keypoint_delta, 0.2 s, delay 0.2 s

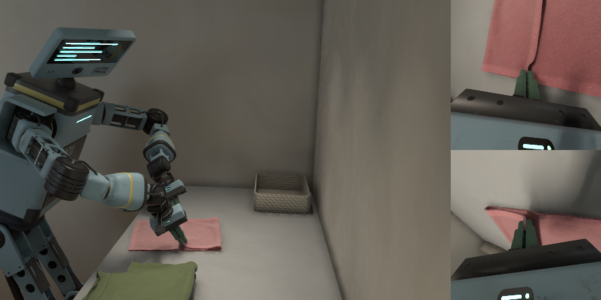R -123 647 1703, 45 83 33, -87 49 -5, 3. L -152 649 1977, 45 78 -44, -87 49 -4, 3. Base. Camera 682, 1 20 98, 100 -3 0

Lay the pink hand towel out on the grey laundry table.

R497498501511496499488508498 L497499499487506498510494499 B500500500
